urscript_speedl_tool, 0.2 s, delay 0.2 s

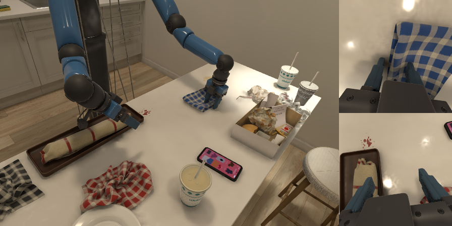R -109 516 594, 48 78 40, 73 -9 -68, 94. L 265 626 878, -5 100 5, -68 -7 73, 46. Base. Camera 1560, 6 63 78, 100 -9 0

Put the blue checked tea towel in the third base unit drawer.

speedl(in_tool([0.000, 0.000, 0.000, 0.00, 0.00, 0.00]), a=5) # right
rq_move(0) # right
speedl(in_tool([0.000, -0.003, -0.005, 0.01, -0.02, 0.00]), a=5) # left
rq_move(153) # left
set_base([0.000, 0.000, 0.00])
